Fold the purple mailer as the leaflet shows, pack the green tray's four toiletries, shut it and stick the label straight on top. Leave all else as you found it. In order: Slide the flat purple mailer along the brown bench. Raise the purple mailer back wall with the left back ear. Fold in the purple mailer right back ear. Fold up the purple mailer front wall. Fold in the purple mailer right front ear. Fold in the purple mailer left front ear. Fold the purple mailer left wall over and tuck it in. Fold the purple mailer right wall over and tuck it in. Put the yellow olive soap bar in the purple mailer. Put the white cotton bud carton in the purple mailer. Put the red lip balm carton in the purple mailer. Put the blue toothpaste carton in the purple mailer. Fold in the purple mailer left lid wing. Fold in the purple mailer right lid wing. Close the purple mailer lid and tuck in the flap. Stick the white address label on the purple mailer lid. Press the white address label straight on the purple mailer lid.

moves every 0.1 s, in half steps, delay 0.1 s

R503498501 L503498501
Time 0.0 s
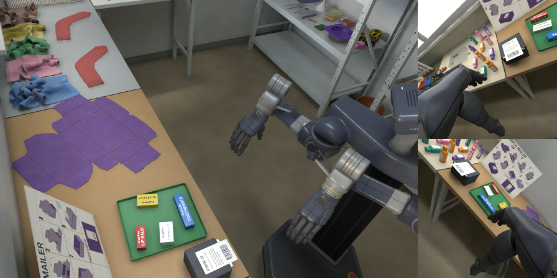C546 R554721458500600500427500432096t515488623i521606624m504606625r487607622l472604602e587726528 L587719379500600500573500568096t515512623i521394624m504394625r487393622l472396602e639725434

R503494501 L503494501
R504484499e500486500 L504484499e500486500
R503470498e500474500 L503470498e500472500
R502456499e500460500 L504458499e500460500
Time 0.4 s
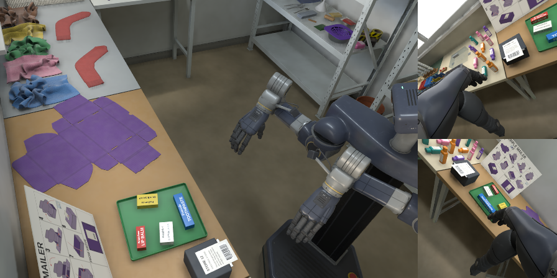C546 R554717458500600500427500432096t515488623i521606624m504606625r487607622l472604602e586722528 L587715379500600500573500568096t515512623i521394624m504394625r487393622l472396602e639722434

R503448501e499454498 L503450501e499452498
R503446501e497452499 L503448501e499450498
R503452501e500456500 L502452499e499456498
R504456499e500458500 L503456501e500458500
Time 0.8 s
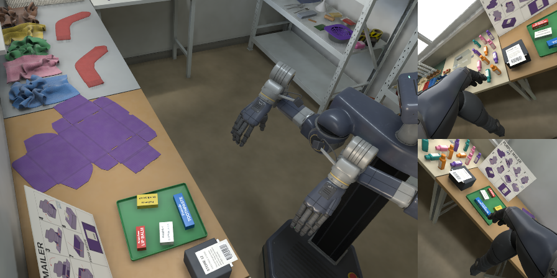C546 R554706458500600500427500432096t515488623i521606624m504606625r487607622l472604602e586711527 L587705379500600500573500568096t515512623i521394624m504394625r487393622l472396602e639711434

R504460499e500464500 L503460501e500462500
R503458501e500462500 L504460499e500460500
R502460499e500462500 L503460498e500460500
R503464498e501466502 L503462501e502462499
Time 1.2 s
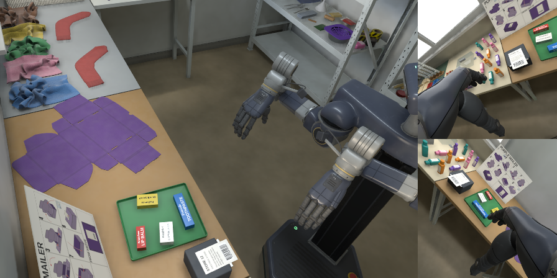C546 R554697458500600500427500432096t515488623i521606624m504606625r487607622l472604602e586703527 L587695379500600500573500568096t515512623i521394624m504394625r487393622l472396602e639702434

R504460499e501464502 L503460501e502460499
R503458501e503462501 L504460499e501460502
R503466501e504468502 L504466499e504464502
R504480499e505480504 L503480501e505478504
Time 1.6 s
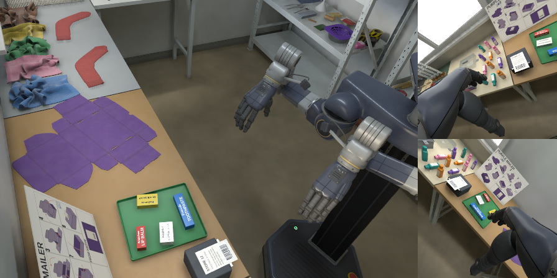C546 R554690458500600500427500432096t515488623i521606624m504606625r487607622l472604602e586694528 L587688379500600500573500568096t515512623i521394624m504394625r487393622l472396602e639694434

Re501494502 Le504494502
R503496501
hold
hold
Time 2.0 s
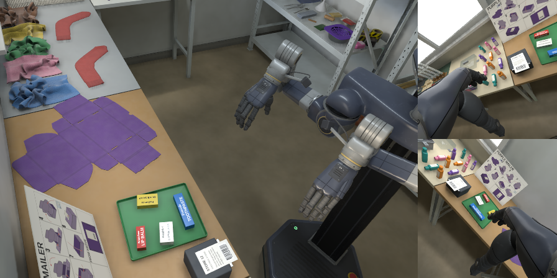C546 R554689458500600500427500432096t515488623i521606624m504606625r487607622l472604602e587693528 L587687379500600500573500568096t515512623i521394624m504394625r487393622l472396602e639693434

R504498499 L504496499
hold
B501497499
B501492498
B502487498
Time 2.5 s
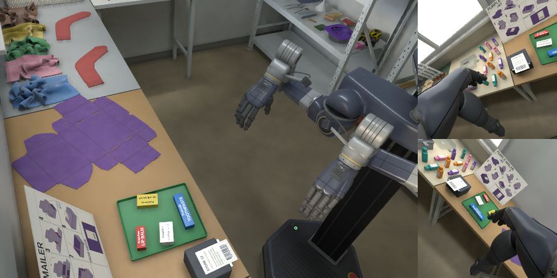C546 R554688459500600500427500432096t515488623i521606624m504606625r487607622l472604602e586693529 L586687380500600500573500568096t515512623i521394624m504394625r487393622l472396602e638693435

B503482497
B504477496
B504473495
B504470494
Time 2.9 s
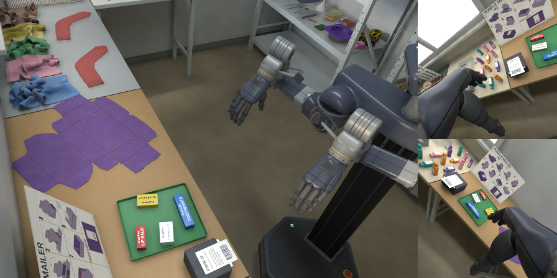C546 R547689465500600500426500432096t515488623i521606624m504606625r487607622l472604602e579694536 L579687386500600500574500567096t515512623i521394624m504394625r487393622l472396602e631693442

B505466493
B506462492
B507458492
B507454491
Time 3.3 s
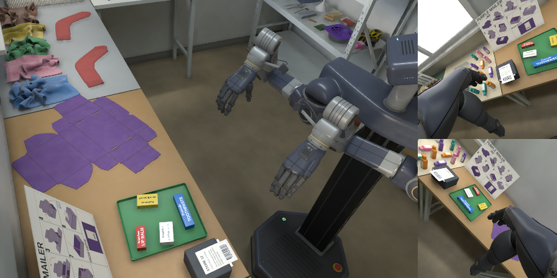C546 R534689480500600500425500434096t515488623i521606624m504606625r487607622l472604602e569693548 L564687400500600500575500566096t515512623i521394624m504394625r487393622l472396602e618693453

B507451491
B507448490
B508446489
B509443489
